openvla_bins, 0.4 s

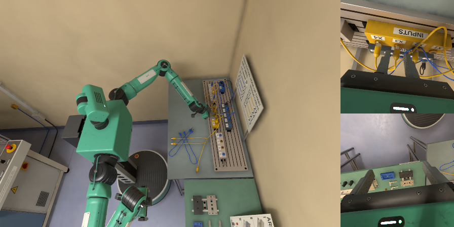R -115 440 844, 12 54 83, 0 -84 55, 110. L 344 17 1392, 78 35 52, 1 -84 54, 32. Base. Camera 1298, -12 -55 -83

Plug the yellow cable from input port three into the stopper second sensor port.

128 128 128 128 128 128 255 85 109 90 127 107 136 73 128 128 128
